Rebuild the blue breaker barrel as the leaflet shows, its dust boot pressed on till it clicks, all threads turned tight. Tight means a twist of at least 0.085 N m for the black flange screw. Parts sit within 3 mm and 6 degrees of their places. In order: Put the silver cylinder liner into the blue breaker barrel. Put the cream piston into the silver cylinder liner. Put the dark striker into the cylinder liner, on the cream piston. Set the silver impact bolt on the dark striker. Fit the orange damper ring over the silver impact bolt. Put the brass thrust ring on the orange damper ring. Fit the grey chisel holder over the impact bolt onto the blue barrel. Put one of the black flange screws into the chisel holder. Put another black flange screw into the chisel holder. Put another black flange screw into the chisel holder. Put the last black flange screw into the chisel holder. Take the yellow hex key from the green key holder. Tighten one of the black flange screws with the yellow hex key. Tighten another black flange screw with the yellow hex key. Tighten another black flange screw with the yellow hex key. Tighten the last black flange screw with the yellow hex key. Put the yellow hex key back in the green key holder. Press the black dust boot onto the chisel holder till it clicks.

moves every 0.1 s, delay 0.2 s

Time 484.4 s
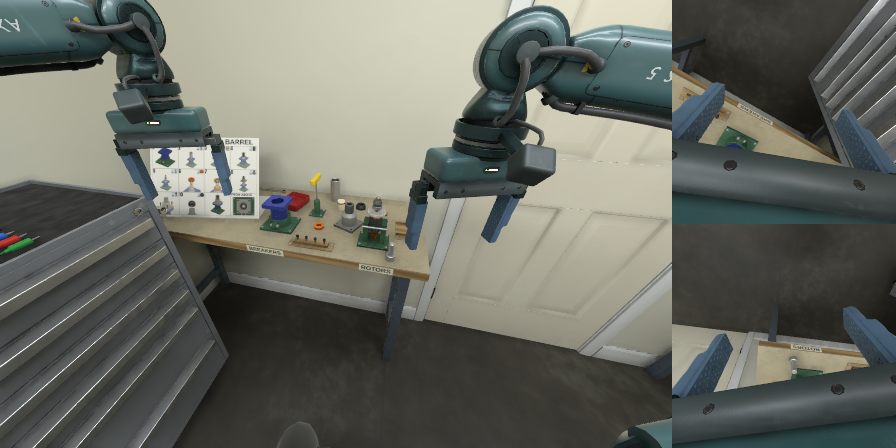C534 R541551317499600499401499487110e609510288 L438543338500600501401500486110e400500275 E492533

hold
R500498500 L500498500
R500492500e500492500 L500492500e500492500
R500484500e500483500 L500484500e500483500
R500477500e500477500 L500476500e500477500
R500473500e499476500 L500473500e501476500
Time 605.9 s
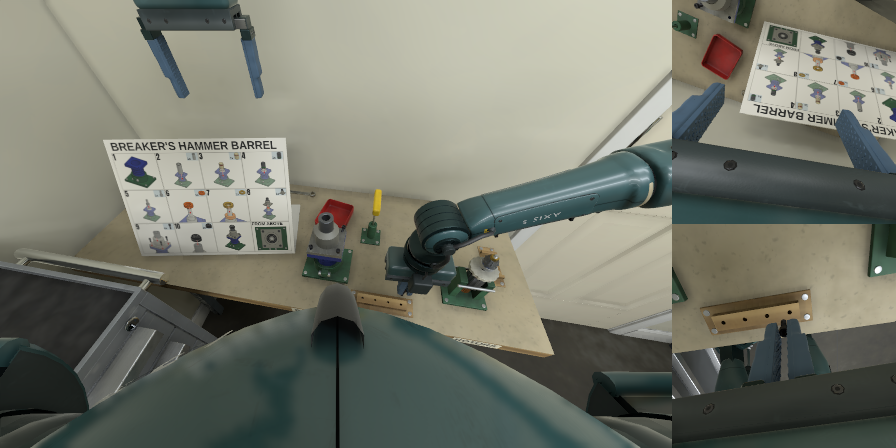C550 R535614305500600501600500490008e602528299 L454537349500600501400500500110e407495291 E500550

R472471540500487500500
R471472541500487500500e470487514
R470473539500487500500
R468472535501487500500
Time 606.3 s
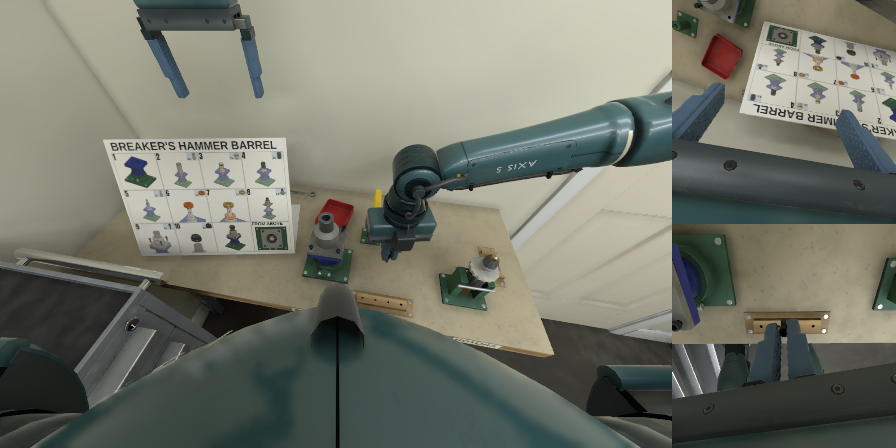C550 R524601320500600500600500509008e591522305 L454537349500600501400500500110e407494291 E500550

R466471529501488500500
R465468524501488500500
R464468518500488500500
R464470511500489500500
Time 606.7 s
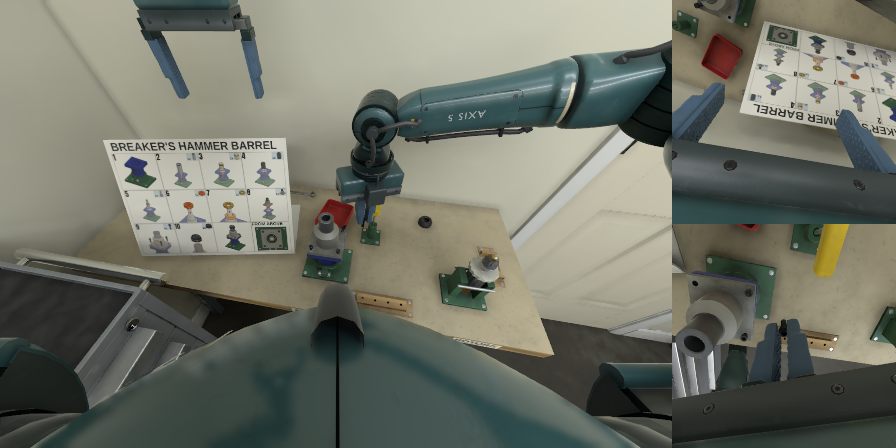C550 R511589334500600500596500527008e577519309 L454537349500600501400500500110e407495291 E500550

R466475505500490500500
R473485502500493500500
R480496501500495500500
R484506502501495500500
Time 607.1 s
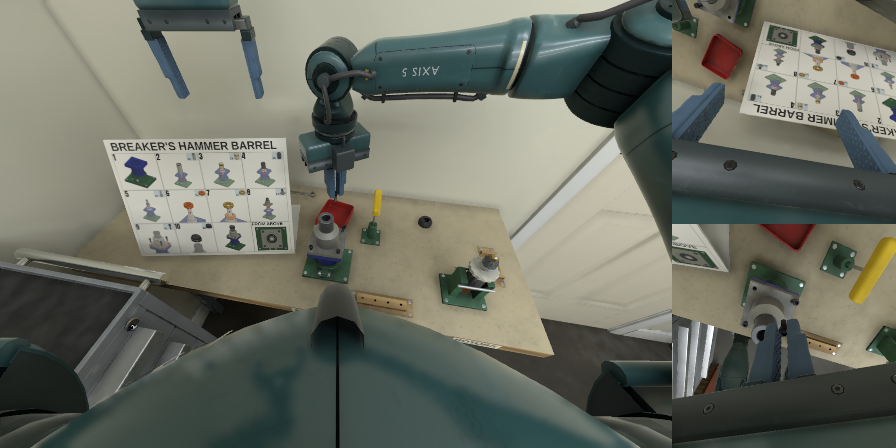C550 R496577338500600500591500542008e564516311 L454537349500600501400500500110e407495291 E500550

R487515501501495500500
R490528501500493500500
R492535500500492500500
R496533500500492500500
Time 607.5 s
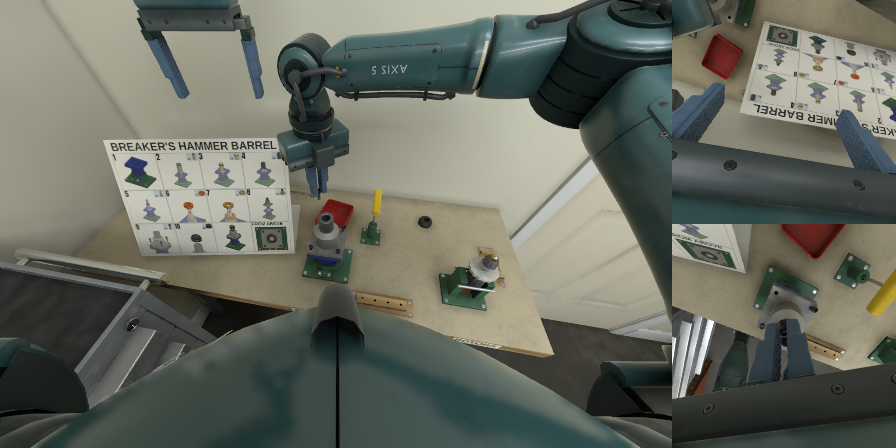C550 R490581339500600501588499548008e558519312 L454537349500600501400500500110e407495291 E500550

R499525500500494501500
R500516500
R500510500
R500505500
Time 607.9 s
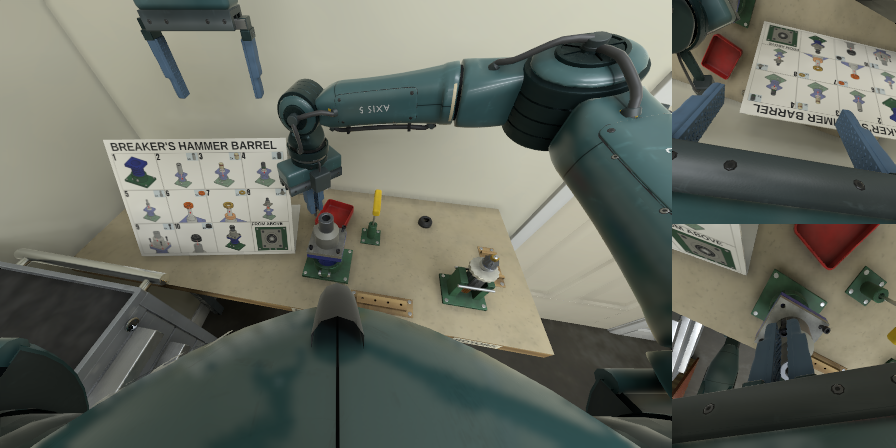C550 R488594339500600500582500557008e557526313 L454537349500600501400500500110e407495291 E500550

R500503500
hold
hold
R500512499
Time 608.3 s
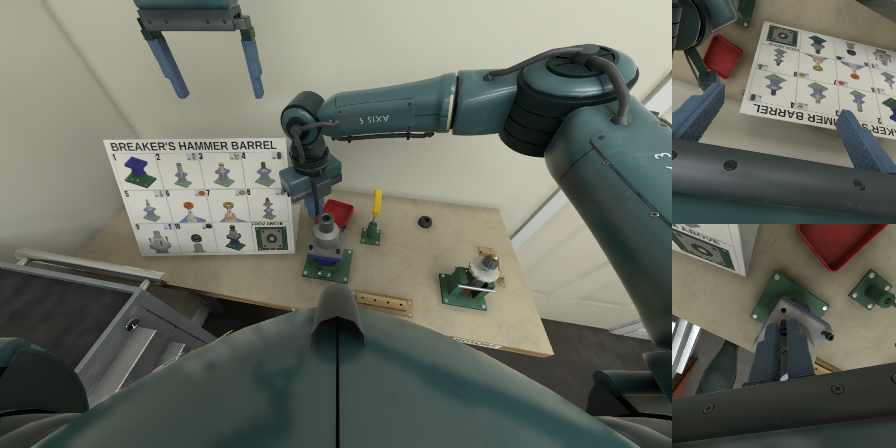C550 R488596339500600500582500557008e557526313 L454537349500600501400500500110e407495291 E500550

R500524499500500499500
R500525499
R500518500
R501512500
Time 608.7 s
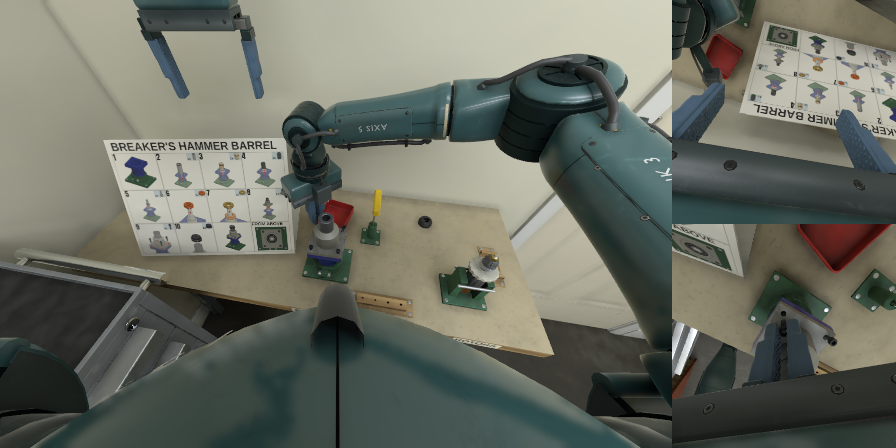C550 R488603339500600500582500557008e556530314 L454537349500600501400500500110e407495291 E500550

R501515499
R501516499
hold
hold
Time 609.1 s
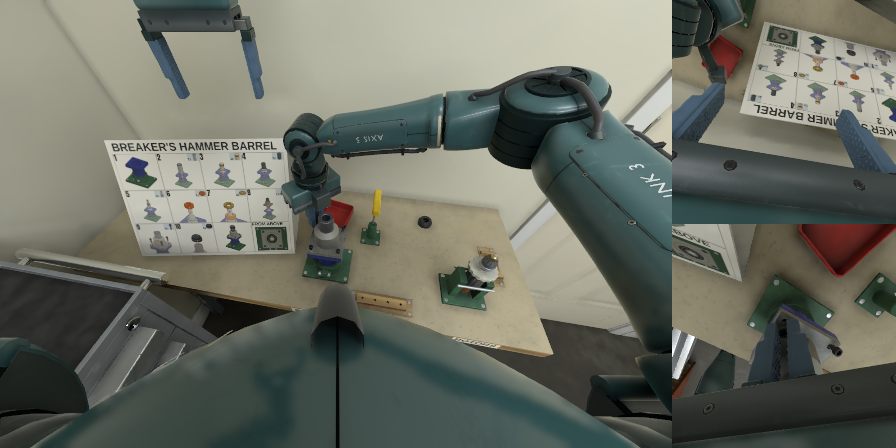C550 R488605339500600501583500556009e556531314 L454537349500600501400500500110e407495291 E500550

hold
R503504497
R503500497
R502499498
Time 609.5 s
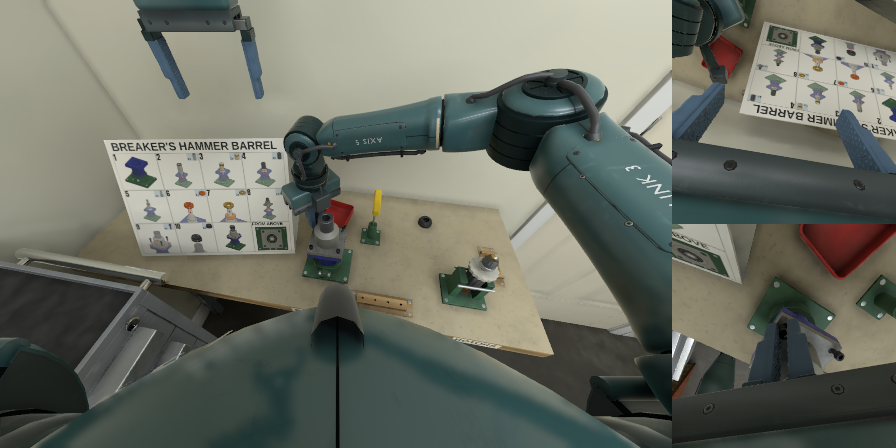C550 R488605339500600501583499556008e556531314 L454537349500600501400500500110e407495291 E500550

R501498499
hold
hold
hold
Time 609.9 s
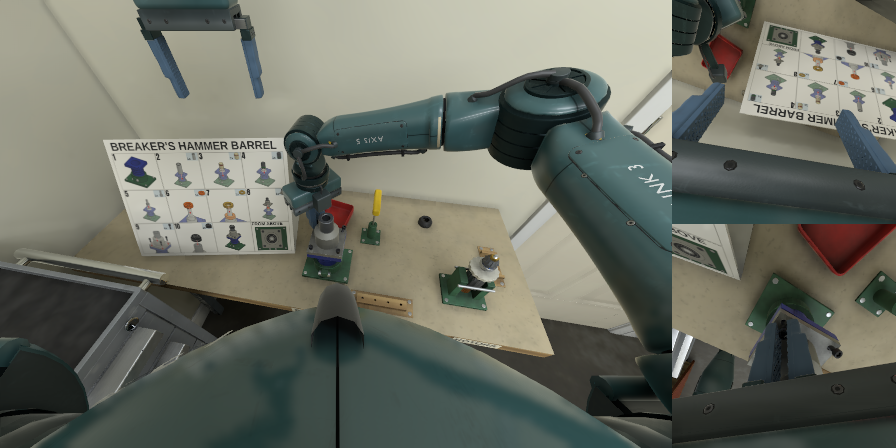C550 R488604339500600500582499557008e556531314 L454537349500600501400500500110e407495291 E500550

R500500501498500497500
R500500501497500494500
R499501501497500495500
R499502501
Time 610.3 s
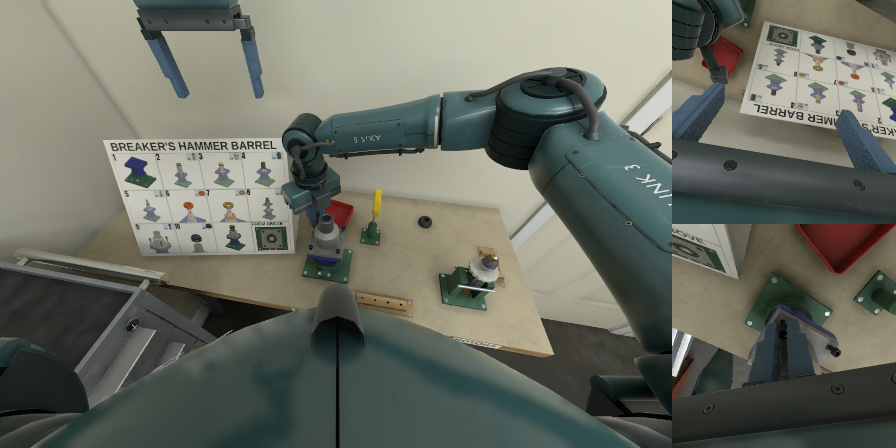C550 R488604339506600497582497557008e553531314 L454537349500600501400500500110e407495291 E500550

R500503500
R500504499
R500506500
R500509500
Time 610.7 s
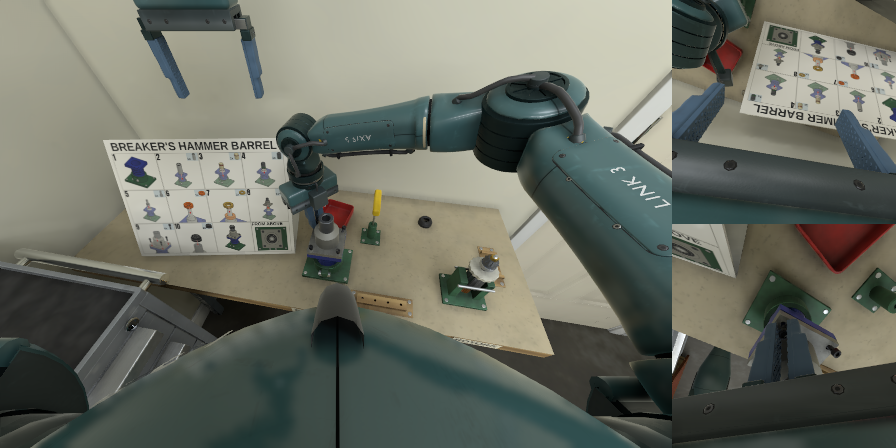C550 R488605339506600497582497557008e552532314 L454537349500600501400500500110e407495291 E500550

R501510499
hold
hold
hold
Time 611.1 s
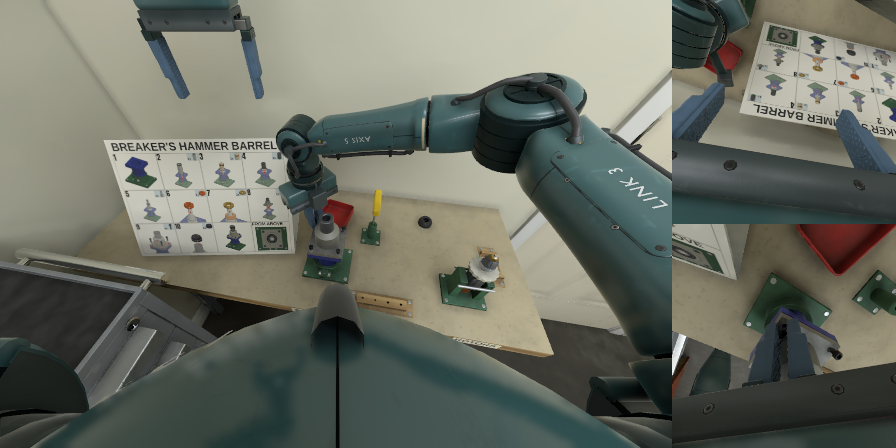C550 R487605340506600498582497557008e551532314 L454537349500600501400500500110e407495291 E500550

R502504498
R502500498
R502499498
R502498499
hold
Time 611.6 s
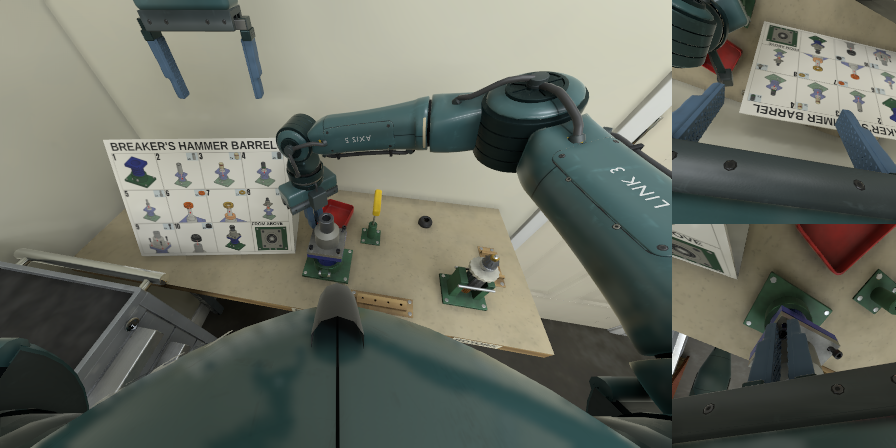C550 R488605339506600497582497557008e552532314 L454537349500600501400500500110e407495291 E500550

hold
hold
R500500500504500503500
R500500501506500506500e513493500
R501501501505500505500
